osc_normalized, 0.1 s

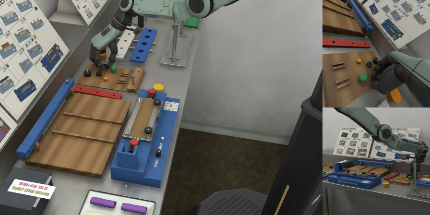R 710 275 23, 0 0 -100, 26 97 0, 14, tips 19 40 148, 31 73 150, 8 72 149, -13 49 76. Base. Camera -379 912 855, 57 -50 -65, -63 -77 4

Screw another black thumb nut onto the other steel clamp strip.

[0.000, 0.000, 0.026, 0.000, 0.000, 0.000, 1.00, 0.000, 0.000, 0.000, -0.002, -0.007, -0.002, 0.000, 0.000, 0.000, 0.000, 0.000, -0.007, 0.000, 0.000, 0.000]
